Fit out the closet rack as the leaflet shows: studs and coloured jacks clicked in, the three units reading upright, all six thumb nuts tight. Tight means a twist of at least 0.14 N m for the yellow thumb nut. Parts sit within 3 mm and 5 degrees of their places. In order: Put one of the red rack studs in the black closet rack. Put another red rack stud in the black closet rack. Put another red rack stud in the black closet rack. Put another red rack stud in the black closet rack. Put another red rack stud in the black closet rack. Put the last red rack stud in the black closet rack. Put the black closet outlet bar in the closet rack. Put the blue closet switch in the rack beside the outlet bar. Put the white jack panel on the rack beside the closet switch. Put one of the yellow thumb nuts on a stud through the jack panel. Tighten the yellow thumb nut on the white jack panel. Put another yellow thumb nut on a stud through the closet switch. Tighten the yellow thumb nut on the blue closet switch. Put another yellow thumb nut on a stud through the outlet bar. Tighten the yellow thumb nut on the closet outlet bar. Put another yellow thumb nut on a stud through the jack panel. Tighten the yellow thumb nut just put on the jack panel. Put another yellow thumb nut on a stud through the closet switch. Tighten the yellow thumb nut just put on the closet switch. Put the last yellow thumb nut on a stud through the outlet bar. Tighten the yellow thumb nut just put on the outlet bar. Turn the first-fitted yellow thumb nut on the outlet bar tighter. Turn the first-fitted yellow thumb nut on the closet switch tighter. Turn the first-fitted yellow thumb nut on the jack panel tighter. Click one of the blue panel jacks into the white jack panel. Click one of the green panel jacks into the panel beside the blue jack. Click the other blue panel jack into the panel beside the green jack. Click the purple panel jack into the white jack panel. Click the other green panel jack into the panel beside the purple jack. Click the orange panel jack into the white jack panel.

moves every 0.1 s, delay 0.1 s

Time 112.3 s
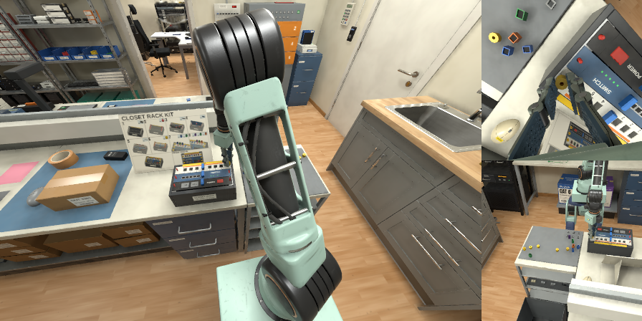C546 R484634381499600500437500422019e496515309

R500500500500558500500
R500500500500558501500
R500500500500558501500e482506494
R500500500500558501500
R500500500500558500500
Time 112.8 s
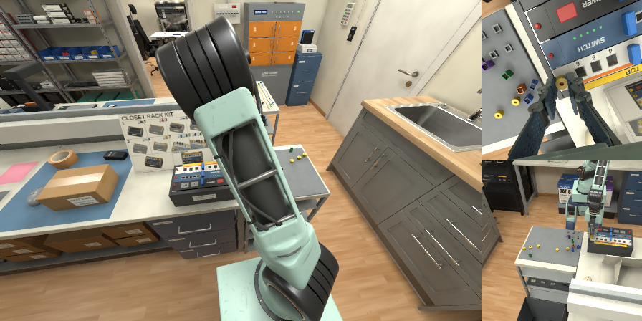C546 R484634381500600501402500521019e487518306

R500500500500557500500
R500500499500558500500e479509495
R500500499500558500500
R500500499500558500500
R500500499500557500500e479514495
